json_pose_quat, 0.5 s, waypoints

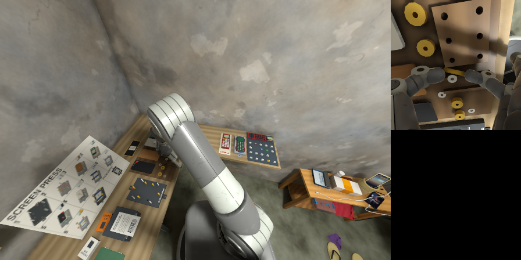R 503 319 21, -1 -2 -100, -46 -89 3, 31, tips 0 -30 158, 30 100 173, 0 25 160, -30 111 169. Base. Camera 19 153 831, 67 -3 -74, -5 -100 0
{"arm": {"position": [0.503, 0.319, 0.021], "rotation": [0.013, 0.972, -0.234, -0.003], "gripper": 0.031, "thumb": [0.000, -0.030, 0.158], "index": [0.030, 0.100, 0.173], "middle": [0.000, 0.025, 0.160], "ring": [-0.030, 0.111, 0.169]}, "base": [0.000, 0.000, 0.000]}

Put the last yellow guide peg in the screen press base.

{"arm": {"position": [0.503, 0.319, 0.036], "rotation": [0.016, 0.973, -0.229, -0.002], "gripper": 0.017, "thumb": [0.000, -0.026, 0.156], "middle": [0.000, 0.019, 0.158], "ring": [-0.030, 0.112, 0.168]}}
